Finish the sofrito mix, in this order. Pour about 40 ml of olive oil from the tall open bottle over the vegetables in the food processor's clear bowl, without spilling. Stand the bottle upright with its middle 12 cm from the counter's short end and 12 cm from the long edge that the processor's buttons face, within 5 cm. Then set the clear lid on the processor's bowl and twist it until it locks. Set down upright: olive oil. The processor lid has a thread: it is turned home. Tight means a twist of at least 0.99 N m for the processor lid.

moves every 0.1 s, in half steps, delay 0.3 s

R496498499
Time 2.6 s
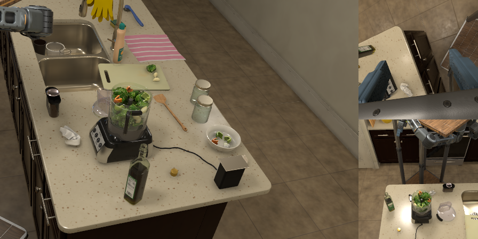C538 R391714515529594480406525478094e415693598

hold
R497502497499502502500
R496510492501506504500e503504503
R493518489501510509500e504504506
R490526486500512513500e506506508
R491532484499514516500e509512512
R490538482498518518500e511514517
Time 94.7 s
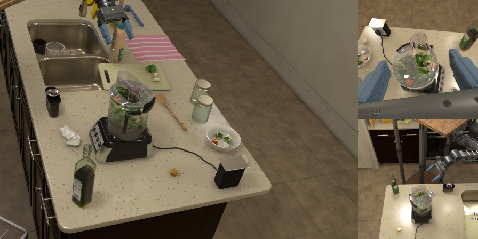C538 R487713627551564442426499433093e392706714

hold
hold
hold
hold
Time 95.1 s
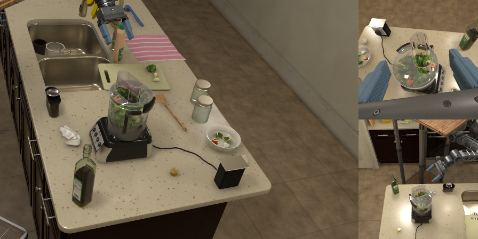C538 R487713627551564442426499433093e392706714

hold
hold
hold
hold
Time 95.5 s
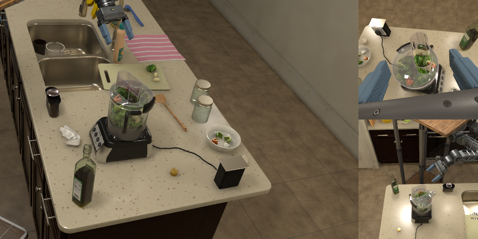C538 R487713627551564442426499433093e392706714

hold
hold
hold
hold
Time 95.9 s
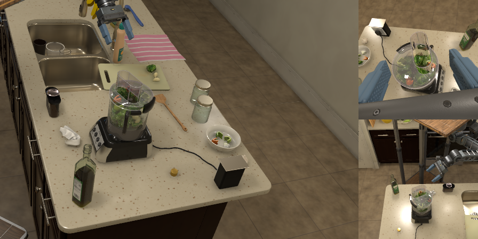C538 R487713627551564442426499433093e392706714

done
